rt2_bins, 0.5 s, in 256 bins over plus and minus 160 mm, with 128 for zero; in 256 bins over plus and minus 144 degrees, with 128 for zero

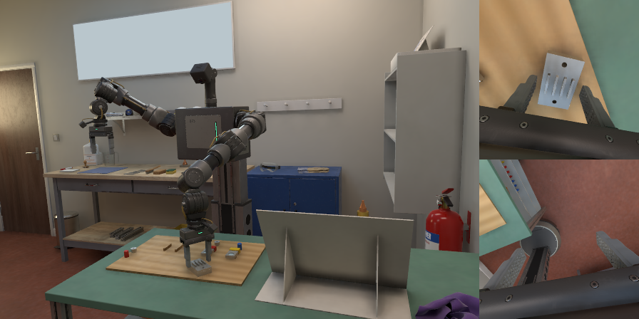R 454 -365 390, 0 0 -100, 0 -100 0, 110. L 666 310 46, 0 0 -100, 88 -48 0, 67. Base. Camera 1630 1007 557, -87 -47 -14, -47 88 -4

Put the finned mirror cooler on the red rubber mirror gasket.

0 128 128 128 128 128 128 0 128 128 118 128 128 128 192 128 128 128
